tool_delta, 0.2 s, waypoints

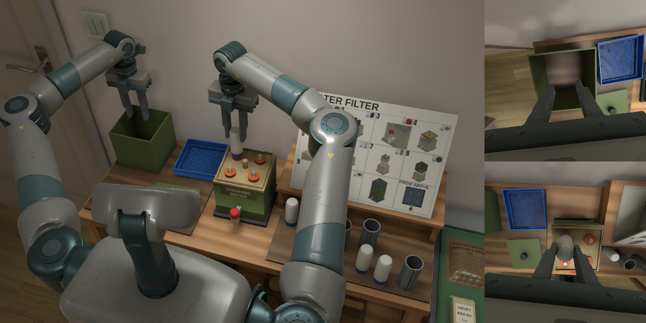R -57 923 991, 0 100 0, 91 0 -41, 35. L -378 977 1160, 0 100 0, 96 0 -29, 46. Base. Camera 1175, -3 72 69, 100 4 0

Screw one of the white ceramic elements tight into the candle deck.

R500500503500500571498 L500500500 B500500500
